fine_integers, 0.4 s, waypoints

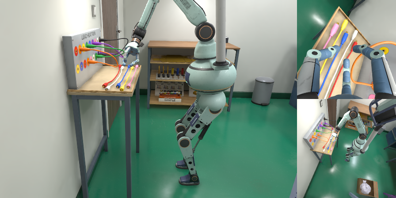R 462 150 945, 25 70 -67, 93 0 36, 35, tips 0 -26 146, 22 13 147, -22 13 147. Base. Camera 273 1530 1245, 4 -93 -36, -100 -4 1
46237,14995,94497,-17093,-19980,-11002,3538,0,-2609,14648,2243,1256,14672,-2191,1261,14680,0,0,0

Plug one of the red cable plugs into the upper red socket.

45219,25036,95513,-17850,-19133,-11560,3123,0,-2446,14703,2130,1188,14692,-2121,1182,14697,-12,7,2
